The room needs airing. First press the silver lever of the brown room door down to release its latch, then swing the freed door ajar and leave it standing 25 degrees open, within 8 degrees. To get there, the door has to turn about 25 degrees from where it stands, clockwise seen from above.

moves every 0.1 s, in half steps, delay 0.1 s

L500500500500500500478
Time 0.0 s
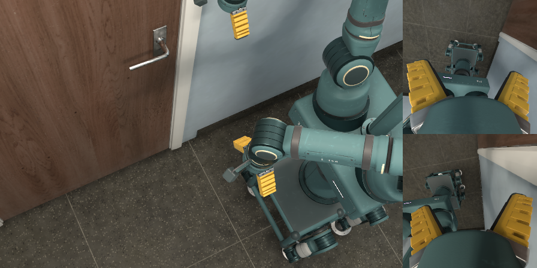C569 R542790439500600500455500589087e624736458 L556805345500600500455500589087e637739328

L496504508503498503500
R503500501 L491508518506498506500
R507500502 L481516533512496513500
R512500505 L473526548521492519500
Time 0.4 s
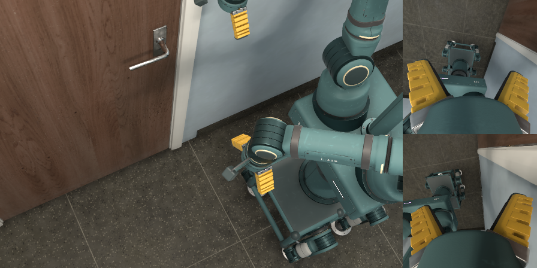C569 R542790439500600500455500589087e624736458 L555806347497600503454496589081e637739328

R516500505 L469532560524490524500
R521500506 L469532562525490526500
R523500507 L469532562527490525500
R526500509 L469532562527490525500
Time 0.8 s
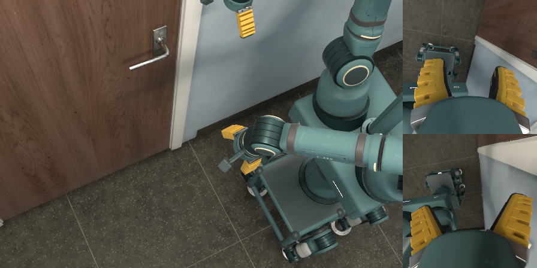C569 R546790440500600500455500589087e627736459 L548813360479596519450473582066e636739328

R526500510 L469532560525490526500
R529500512 L469532562525490526500
R530500509 L471532562527490525500
R530500509 L471534562527490525500
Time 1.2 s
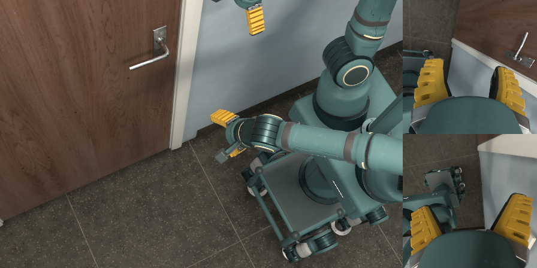C569 R552790442500600500455500589087e634737460 L541820374461585534452449571066e632741329

R528500510 L469532560525490526500
R528500510 L468534563526490528500
R526500509 L469532562527490525500
R523500507 L471532560527490525500
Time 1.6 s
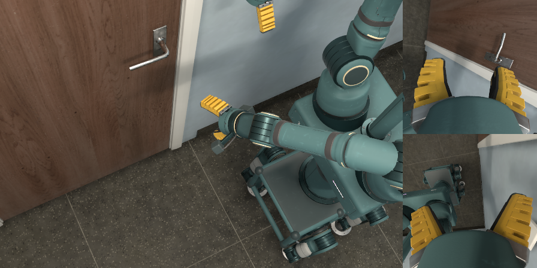C569 R558790444500600500455500589087e640738461 L534827387443569545459429557066e623745329

R519500507 L469532560525490526500
R517500507 L466532563525490526500
R512500505 L465530562527490525500
R507500502 L464530560527490527500
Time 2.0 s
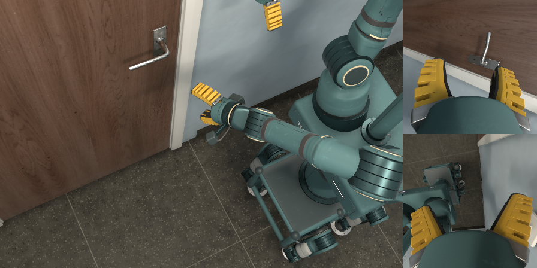C569 R562790446500600500455500589087e645739462 L527834400429548551469413539066e609755328

R503500501 L462528558525490526500
L460526559525490526500e433578528
L457524558527490525500e437582533
L455520550524492524500
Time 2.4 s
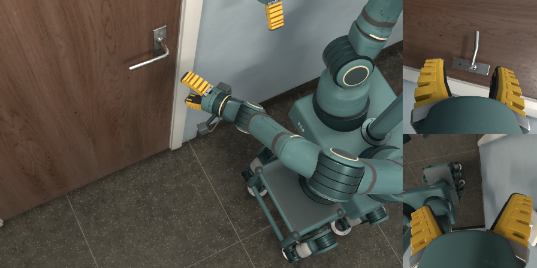C569 R563790446500600500455500589087e646739462 L519840413418524552484403520066e594771332

L460514540519492521500
L471508526515494514500
L483502514509498508500
hold
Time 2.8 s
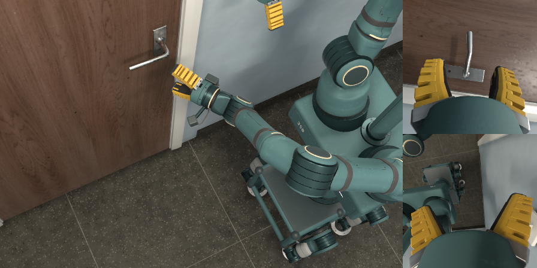C569 R563790446500600500455500589087e646739462 L511842421414507550496400507066e585785338

hold
hold
L497502503
L482502510
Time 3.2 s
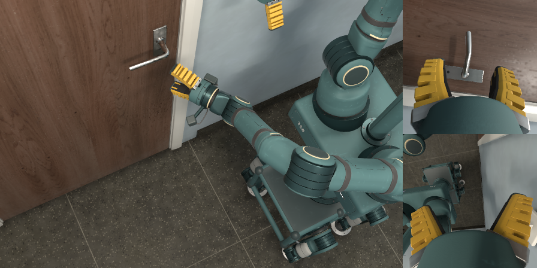C569 R563790446500600500455500589087e646739462 L511842421414506550497400506066e584786338

L464504520500500500492
R500500500 L441508531
L427510540500498500485
L427508542
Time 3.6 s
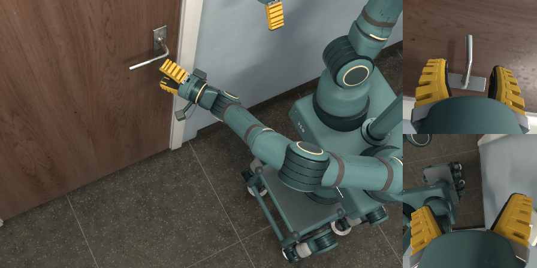C569 R563790446500600500455500589087e646739462 L501844426414506550497400506054e582791342

L438506536498500501491
L457504524
L473502515500500500500
L487500506
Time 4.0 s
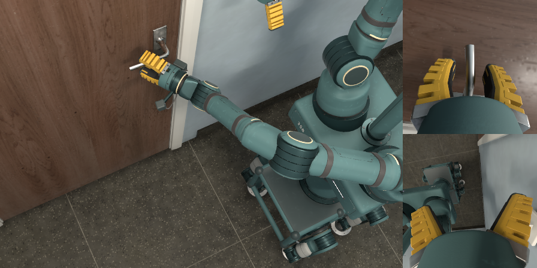C569 R563790446500600500455500589087e646739462 L489845432414506550497400507045e579799352

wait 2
L500500500500500500460
L500500500500500500460
L500500500500500500460
hold
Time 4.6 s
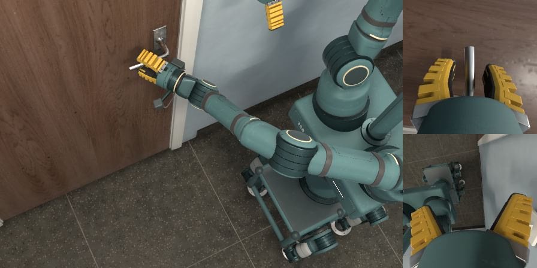C569 R563790446500600500455500589087e646739462 L488845433414506550497400506045e579801353

hold
L500500500500500500473
hold
hold
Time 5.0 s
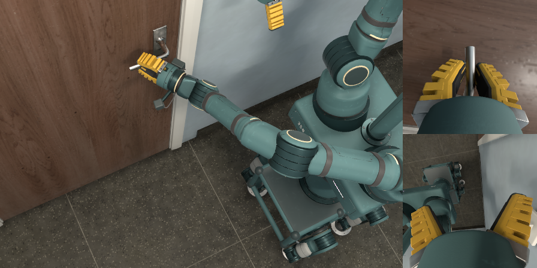C569 R563790446500600500455500589087e646739462 L489845433413506550496400506014e579800353

hold
hold
L499506503503500495500
L499512503508500487500
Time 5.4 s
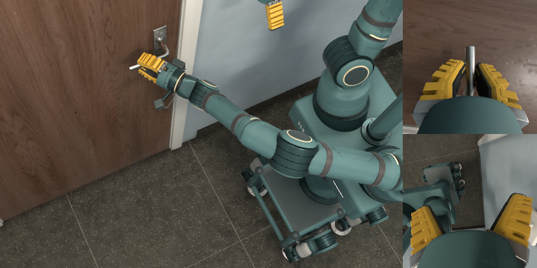C569 R563790446500600500455500589087e646739462 L489845433413507550496400506014e579800353

L499520503514500477500
L499526504516502470500
L501530504517502467500
L504530505516502465500
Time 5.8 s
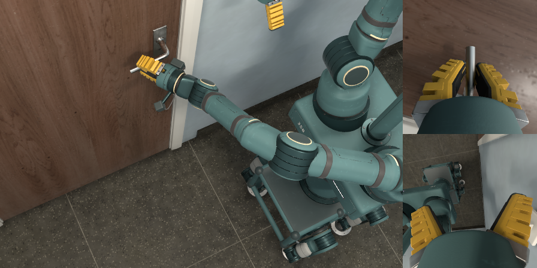C569 R563790446500600500455500589087e646739462 L489848433416517551478403496014e579801352

L506530506516500465500
L507530508516500465500
L509528508517502467500
L509526508515502468500
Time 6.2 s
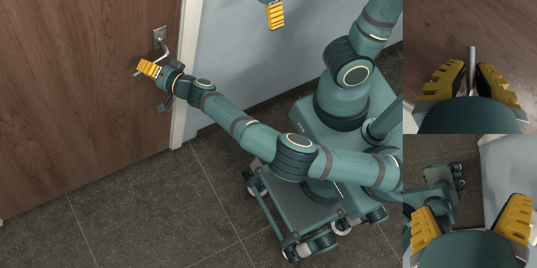C569 R563790446500600500455500589087e646739462 L490853434421531554455412485014e579801351

L509522508513502475500
L508516504509500482500
L509512495505502490500
L509508482499504498500
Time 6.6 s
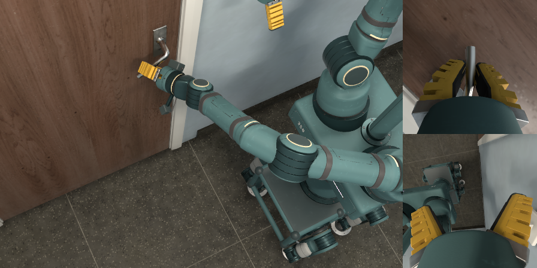C569 R563790446500600500455500589087e646739462 L492856434427539557441422478013e579801351

L510502465495508510500
L508494453490508522500
L509488443486510530500
L510486438486512534500
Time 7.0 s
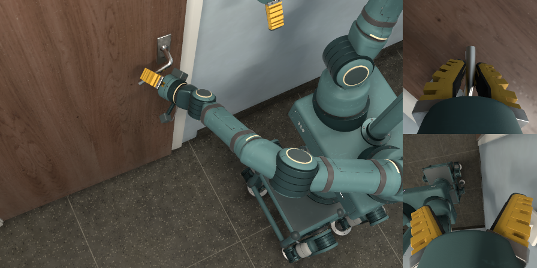C569 R563790446500600500455500589087e646739462 L494854426427534559448416484013e579801342

L511484429486512536500
L512482425486512536500e514528412
L511482421486514536500e521534407
L512484419490514535500e526548404
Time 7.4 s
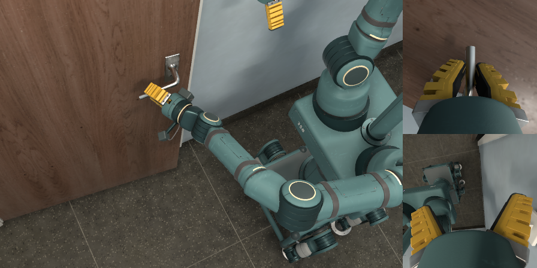C569 R563790446500600500455500589087e646739462 L496850411426522563470405498013e582805323

L511488421494514527500
L511492421494514521500
L509496422497514516500
L507500424499512511500
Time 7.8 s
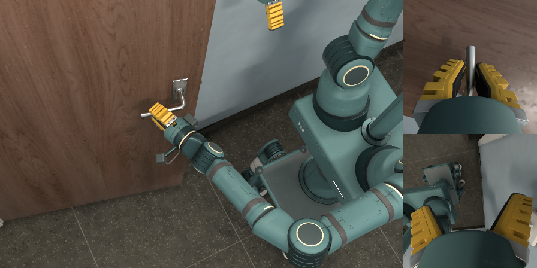C569 R563790446500600500455500589087e646739462 L499846394430513570487401505013e589816303

L504502427500512506500
L502502432500512506500
L501502437500510506500
L498502442500508506500
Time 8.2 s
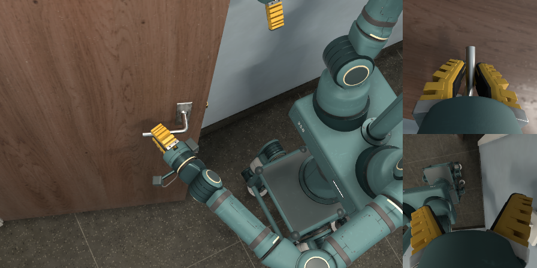C569 R563790446500600500455500589087e646739462 L500846379437510577492401506014e598839292

L498502448500508506500
L497502457499508504500
L497502465499506504500
L496502474500504506500
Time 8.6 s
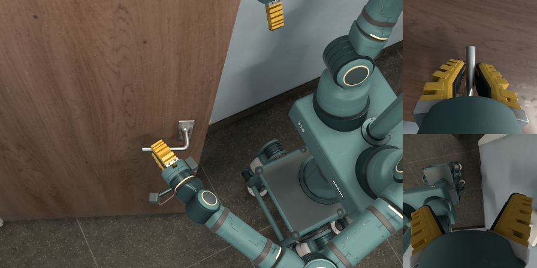C569 R563790446500600500455500589087e646739462 L501845369441508580495400507013e603850290

L496502482500502506500
L496502489500502506500
L498502494
hold
